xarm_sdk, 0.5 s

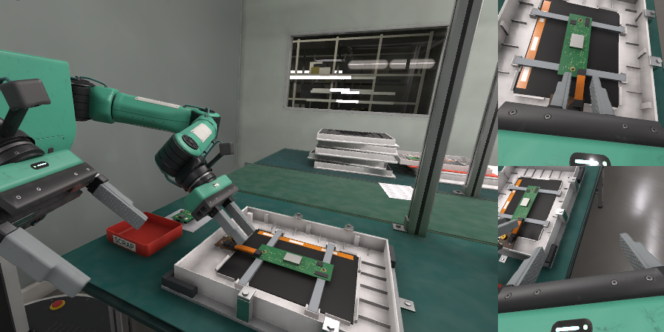R 555 -243 146, 76 10 -64, 12 -99 -1, 110. L 671 -28 57, 74 -20 -65, -27 -96 0, 28. Base. Camera 745 -466 308, -15 96 -25, 98 17 5
right.set_servo_cartesian([555.4, -243.2, 145.7, -179.1, -50.1, 6.3])
right.set_gripper_position(850)
left.set_servo_cartesian([670.9, -27.7, 56.5, -179.6, -49.8, -15.8])
left.set_gripper_position(218)
base.move(0.0, 0.0, 0.0)

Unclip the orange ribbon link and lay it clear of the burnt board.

right.set_servo_cartesian([555.6, -243.1, 145.6, -179.2, -50.0, 6.4])
left.set_servo_cartesian([672.8, -30.2, 35.9, -179.7, -49.9, -15.7])
